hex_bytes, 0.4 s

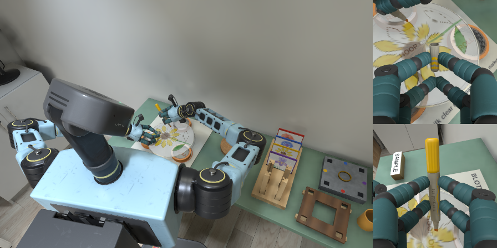R -191 796 809, -72 53 44, 58 13 80, 8, tips 19 -13 130, 19 11 131, -19 13 131, -19 -12 131. L -238 842 711, 73 66 15, 34 -16 -93, 5, tips 19 10 130, 19 -11 131, -19 -3 130, -19 6 130. Base. Camera 923, -7 73 68, 99 10 0

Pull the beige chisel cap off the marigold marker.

7B07BE8DC8258455D4FFF8008008008008008008008008008008008007227957FF80281696FFFF800800800800800800800800800800800800800800800
